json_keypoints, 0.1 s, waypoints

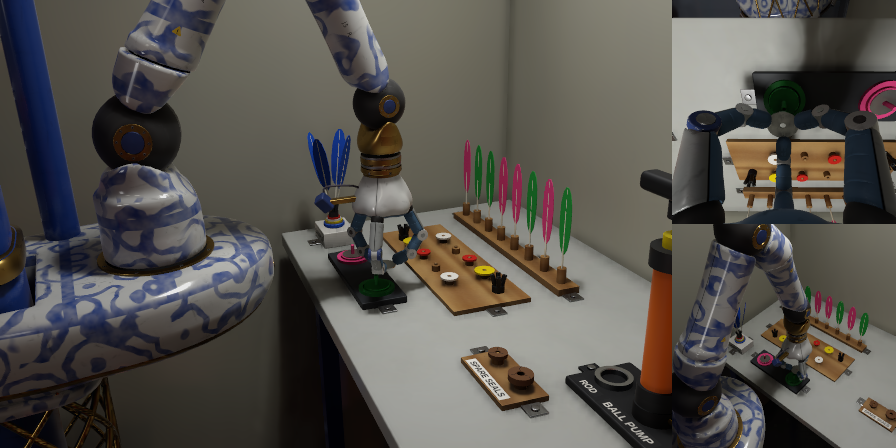R 389 -45 49, 0 0 -100, 61 80 -1, 28, tips 0 -24 132, 18 10 132, -18 10 132. Base. Camera -19 -911 475, 34 88 -35, 92 -38 -6
{"arm": {"points": [389.4, -45.0, 169.3, 374.3, -64.5, 49.4, 403.4, -26.4, 49.2], "thumb": [0.0, -23.8, 132.2], "index": [18.3, 10.5, 132.0], "middle": [-18.4, 10.2, 131.9]}, "base": [0.0, 0.0, 0.000]}

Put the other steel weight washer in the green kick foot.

{"arm": {"points": [375.7, -42.1, 158.8, 366.2, -56.5, 38.9, 385.9, -29.9, 38.7], "thumb": [0.0, -21.6, 130.9], "index": [15.0, 6.8, 129.3], "middle": [-15.8, 8.9, 130.5]}, "base": [-0.7, -0.5, 0.000]}
